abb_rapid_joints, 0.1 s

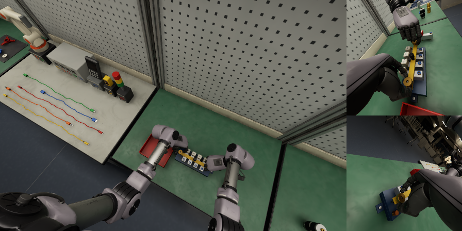R joints 20 -9 58 28 -95 -126, 420 -96 908, 8 10 -99, -58 81 3, 15, tips 15 25 124, 22 67 126, 5 43 72, -11 40 64, -27 38 57. L joints 7 -9 76 26 -73 -58, 422 92 910, -18 -7 -98, -54 84 4, 15, tips 15 -25 124, 22 -67 126, 5 -43 73, -11 -40 64, -27 -37 59. Torso joints 714. Base. Camera 215 29 1806, 39 21 -90, 47 -88 0
T_ROB_R: MoveAbsJ [20.0,-9.0,58.2,27.6,-94.6,-125.6], vmax, fine, tool0;
T_ROB_R: g_MoveTo 15.4;
T_ROB_R: Set_thumb [15.1,24.9,124.0];
T_ROB_R: Set_index [22.3,67.3,125.7];
T_ROB_R: Set_middle [5.0,43.2,72.5];
T_ROB_R: Set_ring [-11.3,40.0,64.3];
T_ROB_R: Set_little [-27.1,37.8,57.4];
T_ROB_L: MoveAbsJ [7.1,-9.4,76.4,25.8,-73.1,-58.4], vmax, fine, tool0;
T_ROB_L: g_MoveTo 15.3;
T_ROB_L: Set_thumb [15.4,-24.7,124.1];
T_ROB_L: Set_index [22.3,-67.1,125.7];
T_ROB_L: Set_middle [5.0,-42.9,72.8];
T_ROB_L: Set_ring [-11.3,-39.6,64.5];
T_ROB_L: Set_little [-27.0,-37.4,58.7];
Set_torso [713.8];
Set_base [0.0,0.0,0.0];

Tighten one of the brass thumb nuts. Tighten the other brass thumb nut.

T_ROB_R: MoveAbsJ [28.0,-9.7,43.6,23.7,-99.3,-150.7], vmax, fine, tool0;
T_ROB_R: g_MoveTo 9.7;
T_ROB_R: Set_thumb [14.8,28.3,124.0];
T_ROB_R: Set_index [21.8,62.4,125.7];
T_ROB_R: Set_middle [5.0,43.7,73.9];
T_ROB_R: Set_ring [-11.6,39.6,66.6];
T_ROB_R: Set_little [-26.6,37.5,59.1];
T_ROB_L: MoveAbsJ [1.9,-9.9,80.8,22.7,-63.6,-34.3], vmax, fine, tool0;
T_ROB_L: g_MoveTo 10.0;
T_ROB_L: Set_thumb [15.3,-28.7,124.1];
T_ROB_L: Set_index [22.3,-64.2,125.8];
T_ROB_L: Set_middle [5.0,-43.4,74.3];
T_ROB_L: Set_ring [-11.5,-39.9,65.9];
T_ROB_L: Set_little [-27.2,-37.5,59.9];
